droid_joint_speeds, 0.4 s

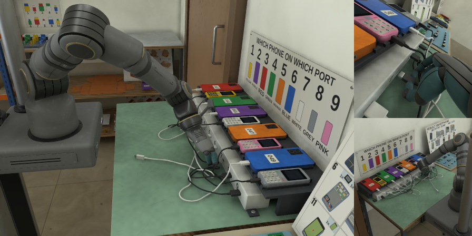R joints 57 52 56 117 72 -65 -23, 500 -145 17, 35 2 -94, 6 -100 1, 6, tips 15 25 91, 15 49 92, 6 38 53. Torso joints 564. Base. Camera 297 -776 502, 14 88 -46, 99 -15 1

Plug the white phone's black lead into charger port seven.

[0.02, -0.01, -0.03, 0.07, -0.18, 0.05, 0.16, 1.00, 0.000, 0.000, 0.000, 0.000, 0.000, 0.000, 0.000, 0.000, 0.000, 0.000, 0.000, 0.000, 0.000]
